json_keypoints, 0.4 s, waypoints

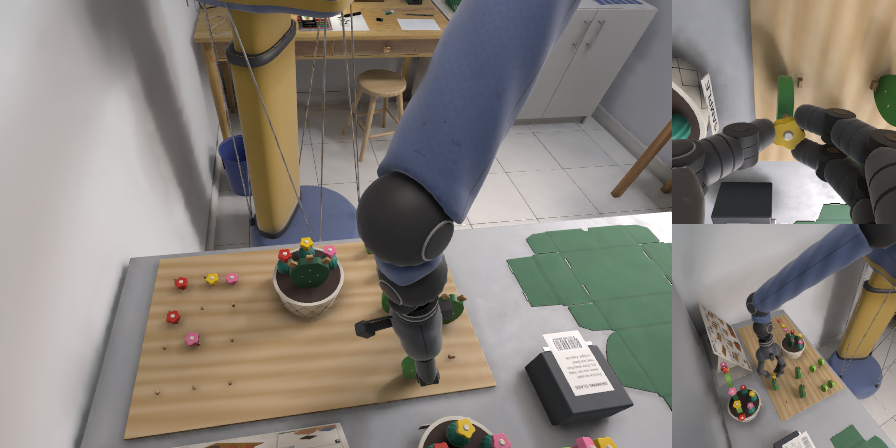R 498 -834 139, 21 13 -97, -40 91 4, 13, tips 0 -18 176, 15 17 177, -15 17 178. Base. Camera 411 -1126 740, -15 65 -75, 96 28 4
{"arm": {"points": [472.4, -849.7, 255.1, 504.5, -848.4, 138.4, 491.3, -818.7, 139.6], "thumb": [0.0, -17.7, 175.6], "index": [15.2, 17.4, 177.3], "middle": [-15.2, 17.3, 177.8]}, "base": [0.0, 0.0, 0.000]}

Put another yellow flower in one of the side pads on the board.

{"arm": {"points": [473.0, -849.4, 247.6, 503.3, -842.4, 131.2, 495.0, -824.2, 131.9], "thumb": [0.0, -0.6, 167.9], "index": [15.2, 4.1, 172.2], "middle": [-15.2, 0.4, 170.9]}}
